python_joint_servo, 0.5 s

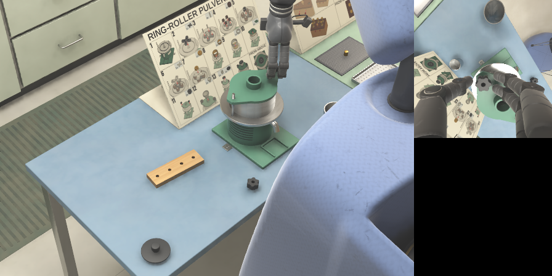R joints 103 54 -117 105 -71 3 -7, 728 -401 213, 0 0 -100, -83 55 0, 42, tips 0 -33 177, 15 31 178, -15 32 178. Torso joints 821. Base. Camera -312 582 1360, 57 -41 -71, -58 -82 1
arm.servo_j([1.792, 0.944, -2.049, 1.826, -1.247, 0.045, -0.125])
arm.gripper.move(0.042)
arm.move_thumb(0.000, -0.033, 0.177)
arm.move_index(0.015, 0.031, 0.178)
arm.move_middle(-0.015, 0.032, 0.178)
torso.move(0.821)
base.move(0.000, 0.000, 0.000)

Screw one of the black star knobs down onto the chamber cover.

arm.servo_j([1.838, 0.924, -2.120, 1.822, -1.206, 0.070, -1.079])
arm.gripper.move(0.043)
arm.move_middle(-0.015, 0.031, 0.178)
